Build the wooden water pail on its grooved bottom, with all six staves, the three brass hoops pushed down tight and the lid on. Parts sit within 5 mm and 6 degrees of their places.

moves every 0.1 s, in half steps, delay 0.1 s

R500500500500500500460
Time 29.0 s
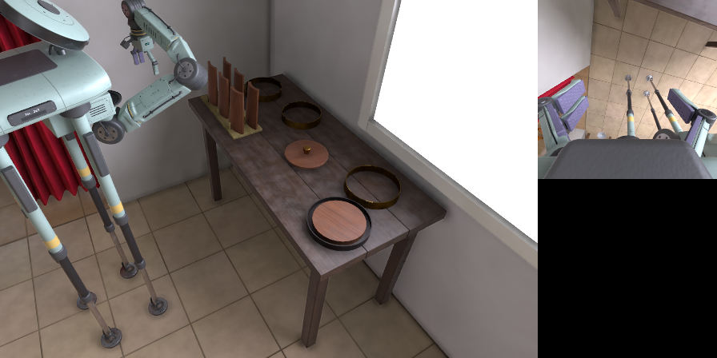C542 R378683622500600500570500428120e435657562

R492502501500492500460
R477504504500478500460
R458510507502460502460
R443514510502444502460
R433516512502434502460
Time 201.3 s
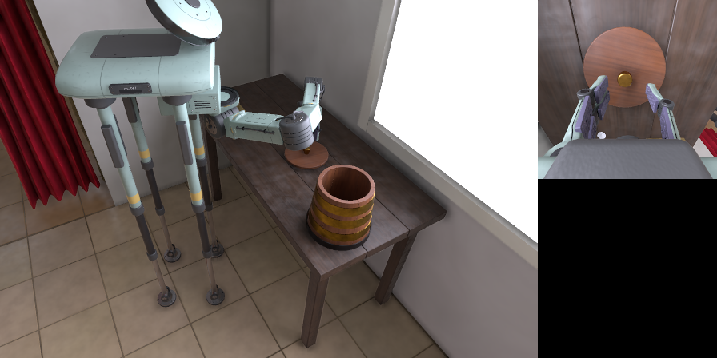C542 R546743585499600498413499450060e526671498

Re502506498
R500502500
hold
R500504500
R502518500
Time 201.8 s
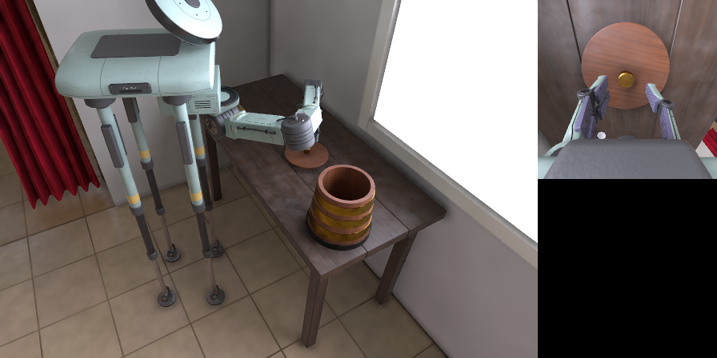C542 R546745586499600499413499450060e527672499

R502536500502500498500
R502546500
R502546500e508518501
R500542500e508514503
R500536500e506514501
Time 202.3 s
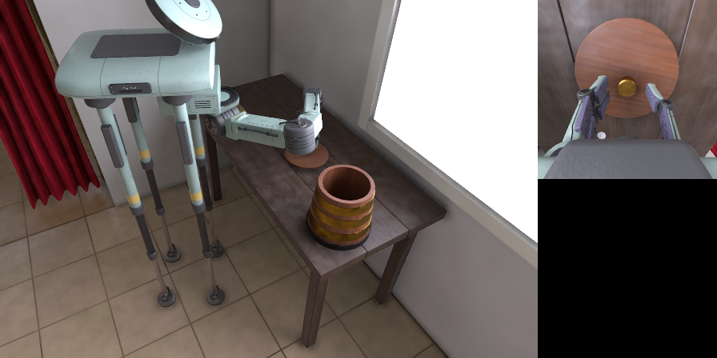C542 R546755586500600500413500450060e529677499

R500522500e504510501
hold
R500500500
R500500500500500500462
hold
hold
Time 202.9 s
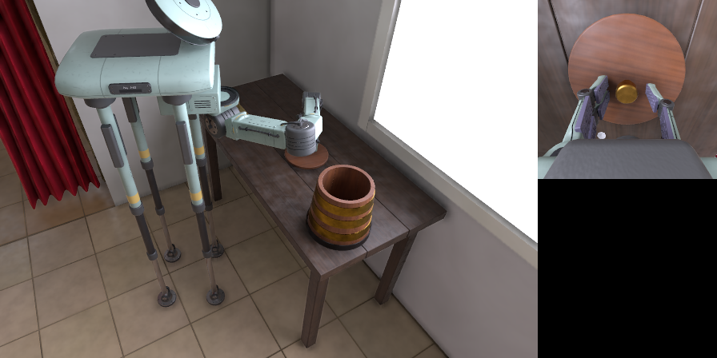C542 R546759586500600500413500450060e530678499

hold
hold
hold
hold
hold
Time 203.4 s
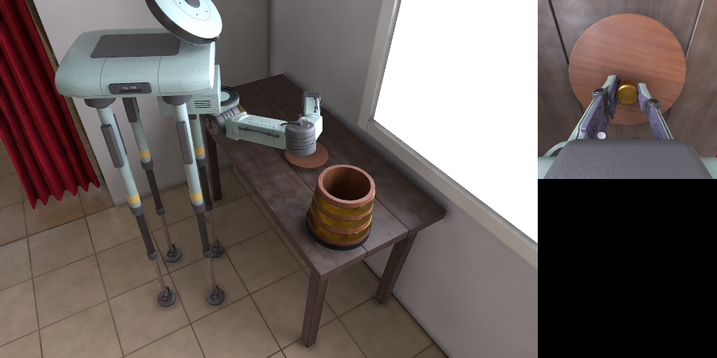C542 R546759586500600500413500450032e530678499

hold
hold
hold
hold
R499478504
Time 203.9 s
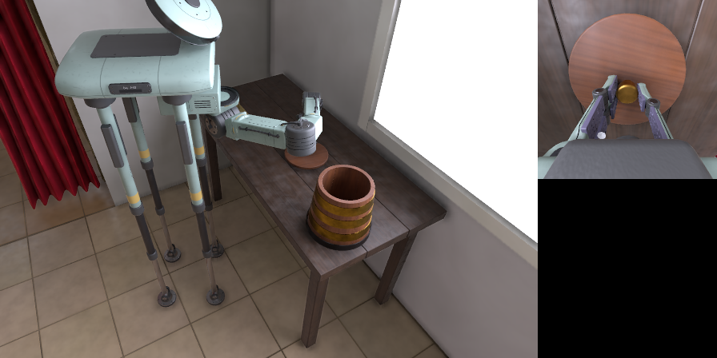C542 R546759586500600500413500450031e530678499

R499452508
R498426514
R495408517e492456511
R496400520e491452515
R496400520e493460515
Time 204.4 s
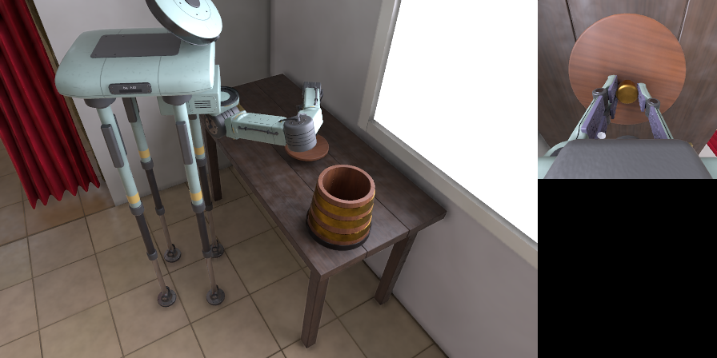C542 R546746588500600500413500450031e529673500

R498402514e504492511
R499406504e502496502
R507414471
R515426438
R521438408
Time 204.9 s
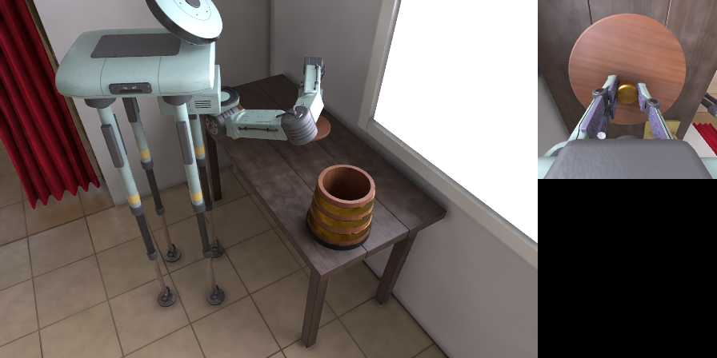C542 R545722589500600500413500450031e527668501

R525446397e436500438
R526452393e428492440
R526454393e430494447
R526458393e440506452
R526462389e445512457
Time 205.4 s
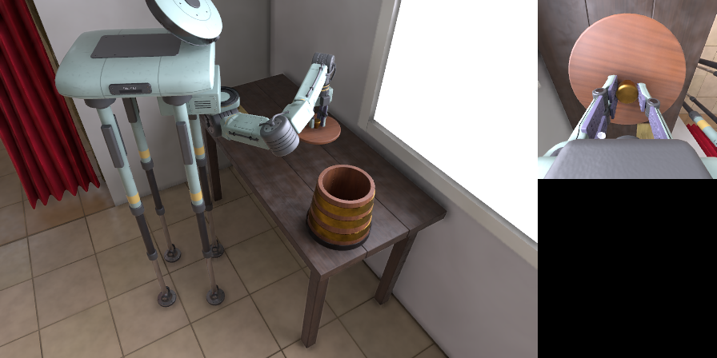C542 R551708564500600501413500450031e511667486

R527468387e446510464
R526472389e443500469
R527478385e435482476
R527484385e436478480
R527490387e452494483
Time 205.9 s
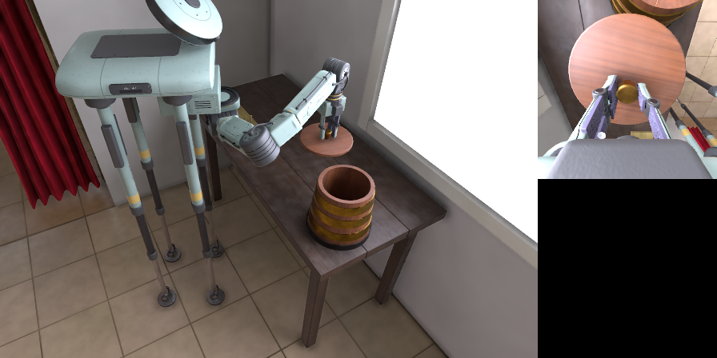C542 R558701536500600501413500450031e496668476

R527494387e466510484
R529500385e468500488
R529504385e469488494
R527506387e478494496
R526506391e489508494
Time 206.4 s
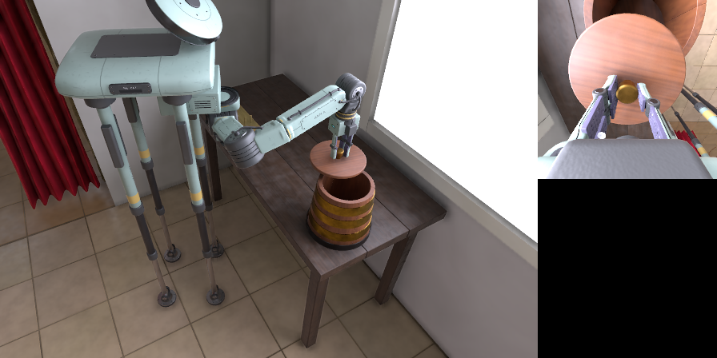C542 R565700507500600501413500450031e486667473

R522506411e499510496
R515502440e502506498
R509500471e502502500
hold
hold
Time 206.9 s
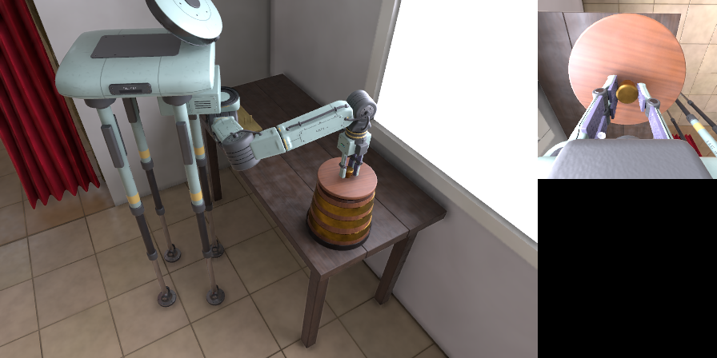C542 R569702487500600501413500450031e485669472

hold
hold
hold
R500500500
R498504500
R498508500
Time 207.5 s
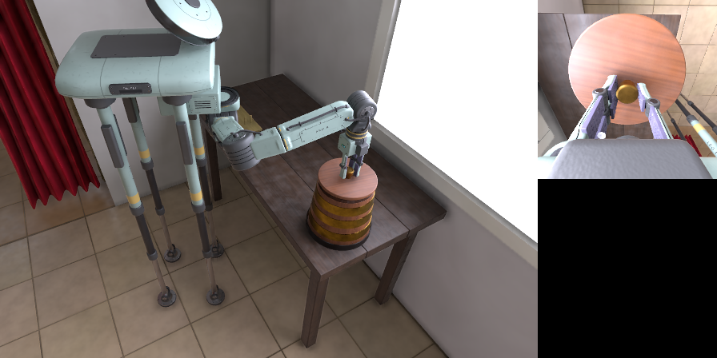C542 R570702487500600500413500450031e485669472

R500508500
R500510500
R500510500
R498510500
R500508502
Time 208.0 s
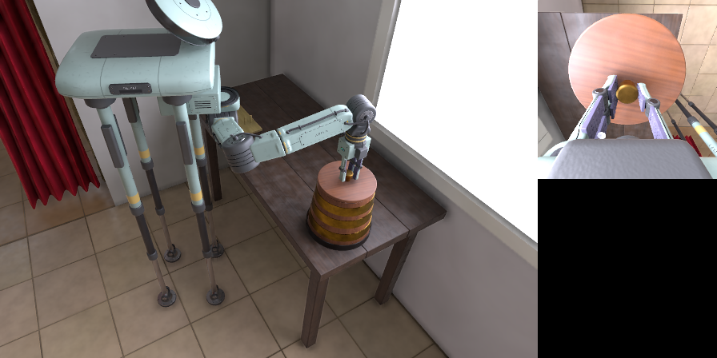C542 R569705487500600500413500450031e485671471

R500508502
R500508500
R500510498
R500514500
R500498500
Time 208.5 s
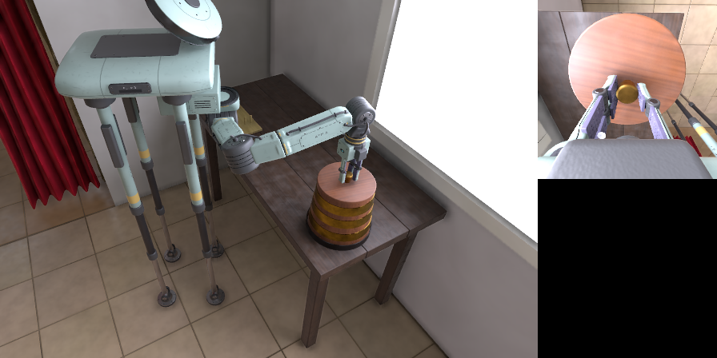C542 R569707487500600500413500450031e485672471

hold
hold
hold
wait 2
R500498498500500500529
R500500498
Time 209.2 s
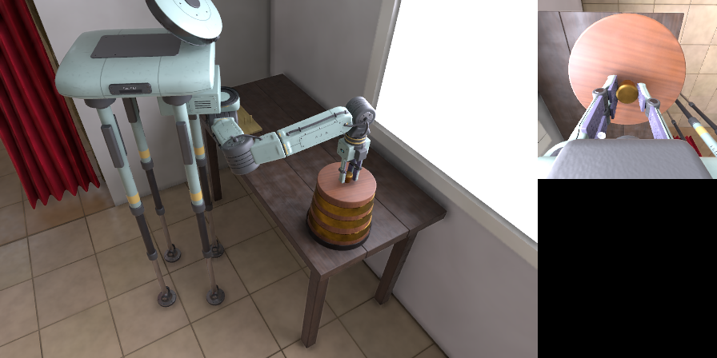C542 R569707487500600500413500450031e484672471

hold
hold
hold
hold
hold
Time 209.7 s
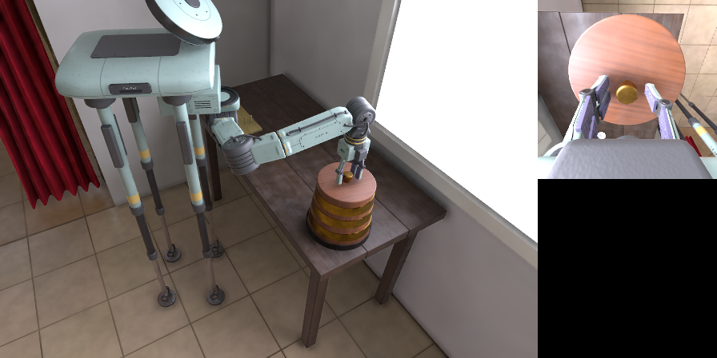C542 R569707487500600500413500450061e485672471

R498490500
R498474500
R498452502
R497436504
R488426508e499460516
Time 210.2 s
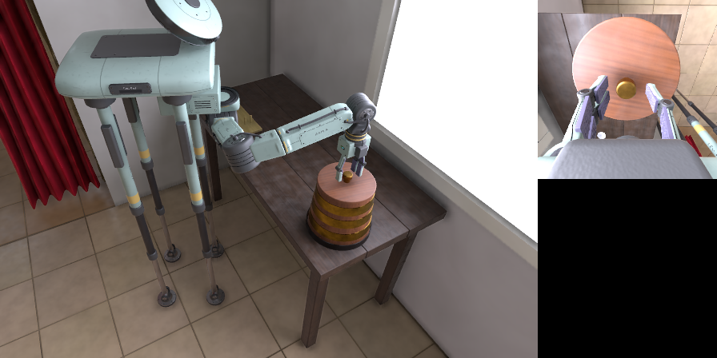C542 R569702487500600500413500450060e485670472

R475428516e487458514
R468440519
R473456515
R484474509
hold
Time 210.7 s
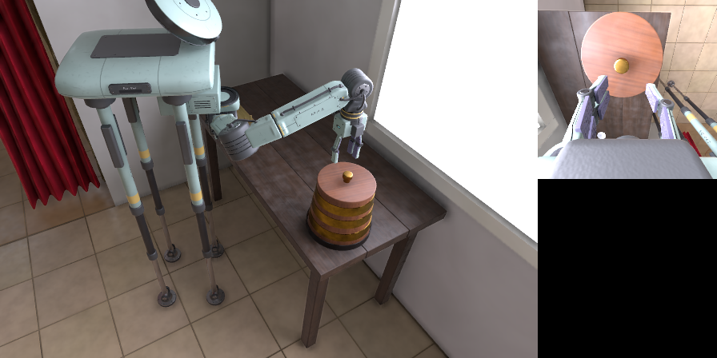C542 R564686490500600500413500450060e483662475

hold
hold
hold
hold
hold
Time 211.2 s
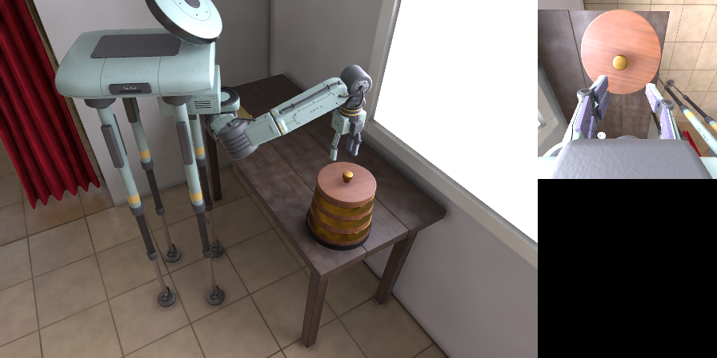C542 R563684491500600500413500450060e482661475

hold
hold
hold
hold
hold
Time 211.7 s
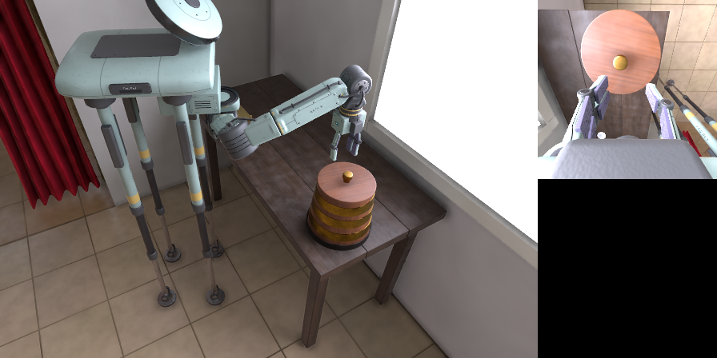C542 R563684491500600500413500450060e483661475

done
